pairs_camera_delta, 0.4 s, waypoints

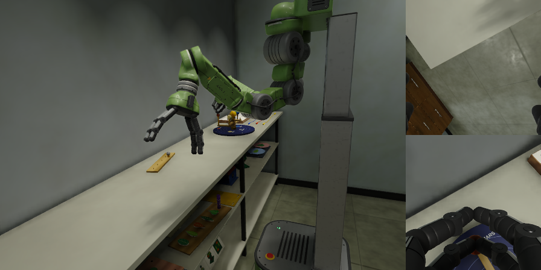R 103 -184 1802, -27 67 69, 84 -19 50, 0, tips 19 -6 147, 18 7 148, -18 9 147, -18 -5 147. L -78 25 679, -20 96 -18, 83 26 49, 126, tips 18 74 147, 18 -74 147, -18 -74 147, -18 74 147. Base. Camera 437, -7 -96 -25

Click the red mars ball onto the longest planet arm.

R: position x=+1 y=+13 z=+3 rotation rx=-0.3 ry=+0.1 rz=-0.3 thumb thumb_x=+0 thumb_y=+5 thumb_z=-3 index index_x=+0 index_y=-8 index_z=-4 middle middle_x=+0 middle_y=-5 middle_z=-3 ring ring_x=+0 ring_y=+6 ring_z=-3 | L: position x=+0 y=+0 z=+0 rotation rx=+0.0 ry=+0.0 rz=-0.1 | base forward=+0 left=+0 turn_left=+0.0
